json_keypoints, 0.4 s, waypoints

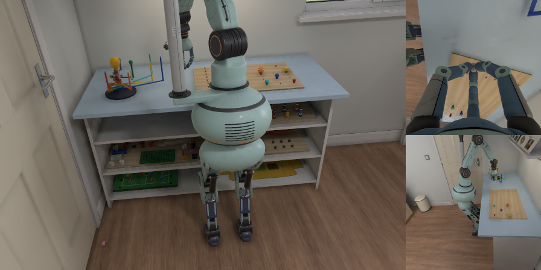R 347 152 926, 0 -1 -100, 96 -28 1, 6, tips 0 -11 146, 10 6 146, -9 5 146. Base. Camera -1275 254 1536, 84 -9 -54, -14 -99 -5
{"arm": {"points": [346.3, 153.8, 1045.8, 334.0, 156.2, 925.8, 359.2, 148.7, 925.9], "thumb": [0.0, -10.8, 145.9], "index": [10.2, 6.3, 145.7], "middle": [-9.2, 5.5, 146.1]}, "base": [0.0, 0.0, 0.000]}

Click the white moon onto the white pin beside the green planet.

{"arm": {"points": [353.4, 296.1, 1081.6, 338.2, 300.5, 961.6, 369.4, 292.2, 961.7], "thumb": [0.0, 8.4, 134.1], "index": [-11.7, -7.2, 129.3], "middle": [14.2, -8.1, 128.6]}}
